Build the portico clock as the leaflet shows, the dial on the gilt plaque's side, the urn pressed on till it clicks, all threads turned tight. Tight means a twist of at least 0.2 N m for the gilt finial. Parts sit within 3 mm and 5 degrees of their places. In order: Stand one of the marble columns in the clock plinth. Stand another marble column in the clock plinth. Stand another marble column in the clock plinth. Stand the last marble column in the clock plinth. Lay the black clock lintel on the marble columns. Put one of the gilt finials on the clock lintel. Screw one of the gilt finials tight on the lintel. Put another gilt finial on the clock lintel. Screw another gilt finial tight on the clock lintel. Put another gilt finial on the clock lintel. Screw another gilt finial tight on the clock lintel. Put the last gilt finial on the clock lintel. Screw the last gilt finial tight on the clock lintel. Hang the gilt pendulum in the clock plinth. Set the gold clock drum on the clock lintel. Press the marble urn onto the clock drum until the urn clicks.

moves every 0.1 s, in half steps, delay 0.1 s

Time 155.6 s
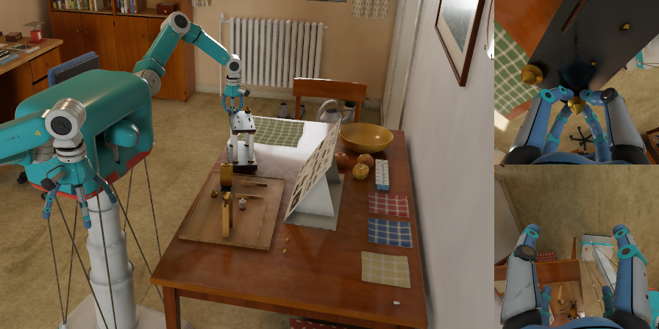C529 R411662494500600500455500589126t500427623i572500623m500572623r428500623e344636499 L492723781500600500479500402018t500515621i515500622m500484621r484500622e434628767

L500496498500606500500
L500496498500572500500i467501474r533501474
Li467501474r533501474
Li467501474r534501474
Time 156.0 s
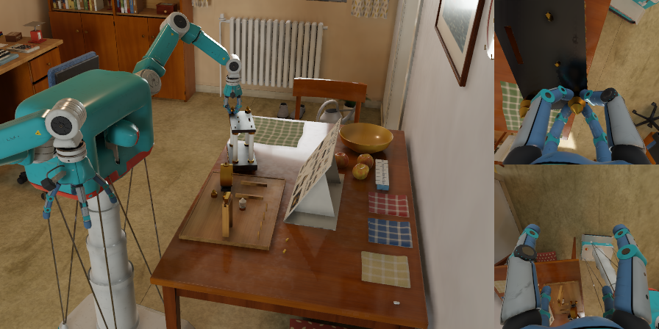C529 R411662494500600500455500589126t500427623i572500623m500572623r428500623e344636499 L492723781500600500427500432018t500515621i515500622m500484621r484500622e434629767

Li467501474r534501474
Lt500481488i472501480m500527482r529501480
Lt500492496i488501494m500511494r512501494
Lt500501500i501500500m500499500r499500500
Lt500502500i502500500m500498500r498500500
L500498500t500503500i503500500m500498500r498500500
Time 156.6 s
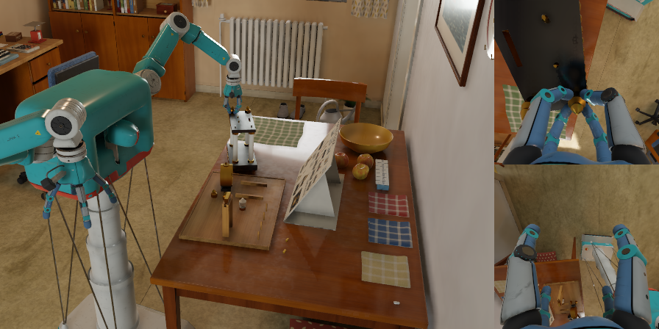C529 R411662494500600500455500589126t500427623i572500623m500572623r428500623e344636499 L492723781500600500427500432021t500517622i517500622m500482622r482500623e434629767

Lt500504500i504500500m500497500r497500500
L500498500500502500500t500506501i507500501m500494501r494500500
Lr494500500
Lt500504501i505500501m500495501
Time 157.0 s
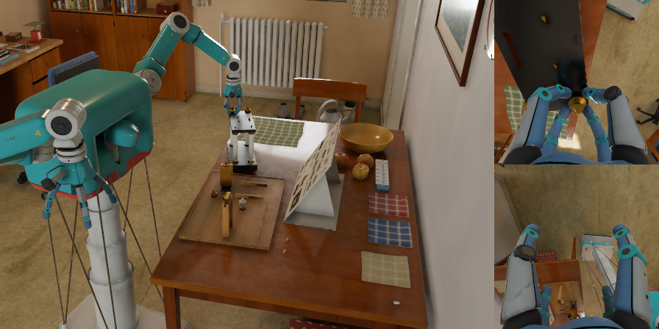C529 R412662494500600500455500589126t500427623i572500623m500572623r428500623e344636499 L492723780500600500426500433030t500522622i521500622m500478622r478500623e434629767

hold
hold
Lt500501500i501500500
Li501500500
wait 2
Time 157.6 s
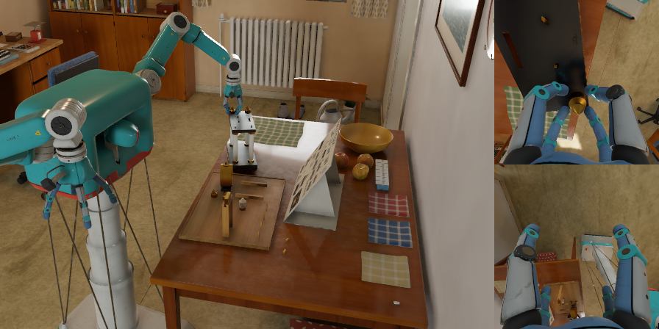C529 R411662494500600500455500589126t500427623i572500623m500572623r428500623e344636499 L492723780500600500426500433037t500525623i525500623m500475623r474500623e434629767

L498472502e486494503
L500446502
L504422506
L510414504500498500500
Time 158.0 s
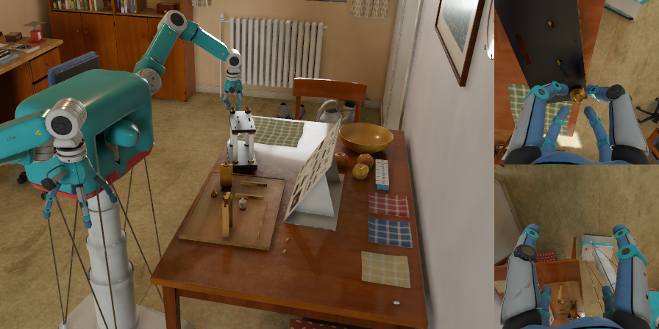C529 R411662494500600500455500589126t500427623i572500623m500572623r428500623e344636499 L493713781500600500426500433037t500525623i526500623m500475623r474500623e430626767

L513426475500486500500
L514450439500474500500
L509482408500466500500
L502508390500460500500
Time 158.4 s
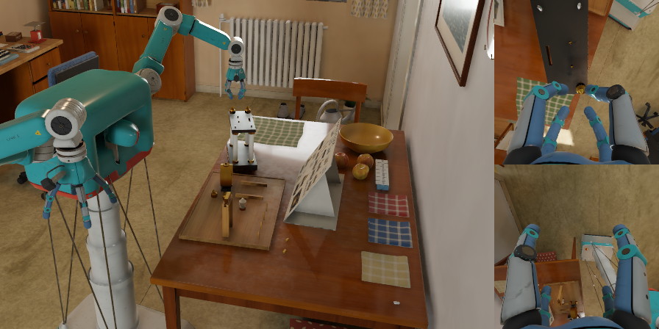C529 R411662494500600500455500589126t500427623i572500623m500572623r428500623e344636499 L495702770500600500438501422037t500525623i526500623m500475623r474500623e428622765

L500522384500458500500
L498526384498458500500
L494530384498456500500
L488534386500458500500
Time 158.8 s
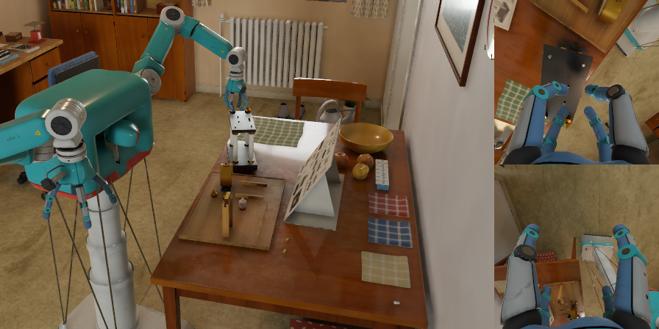C529 R411662494500600500455500589126t500427623i572500623m500572623r428500623e344636499 L495708744500600500465500406037t500525623i526500623m500475623r474500623e433624765

L484540389500462500500
L480544393500466500500
L474550397500468500500
L472554399498468498500
